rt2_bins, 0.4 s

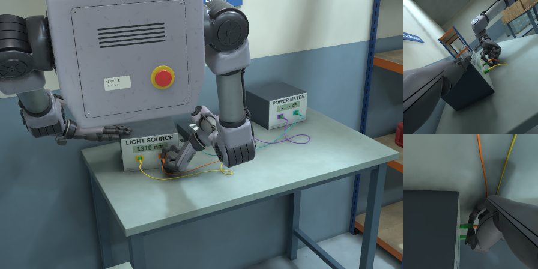R 494 -158 49, 55 83 -6, -36 17 -92, 0, tips 15 37 108, 22 54 109, 5 45 63, -12 43 56, -28 40 50. L 571 9 74, 3 -42 -90, -3 90 -43, 29, tips 56 -104 74, 30 -143 97, 5 -153 102, -20 -145 97, -44 -122 85. Base. Camera -971 153 789, 87 -28 -40, -32 -95 -3

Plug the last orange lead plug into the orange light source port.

0 133 128 130 128 128 128 255 128 128 128 128 128 128 128 128 128 128 128 128 128 128 128 128 128 128 128 128 128 218 128 128 128 128 128 128 128 128 128 128 129 128 128 128 128 128 128 128
